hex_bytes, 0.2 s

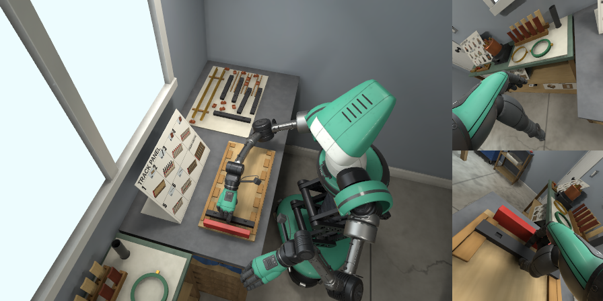R 13 1208 552, -4 98 -17, -27 -18 -95, 12, tips 15 30 124, 15 68 126, 6 45 63, -10 43 56, -22 42 51. L 110 1020 278, -1 100 1, 95 1 30, 96, tips 15 12 123, 21 -106 124, 4 -106 125, -13 -107 122, -28 -104 102. Base. Camera 2046, 0 80 60, 100 0 0

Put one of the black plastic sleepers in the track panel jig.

7FE7FD7D9800800800D8E7FC7D98027FE821803800800800800800800800800800800800800800800800000800800800800800800800800800800800800800800800800800800
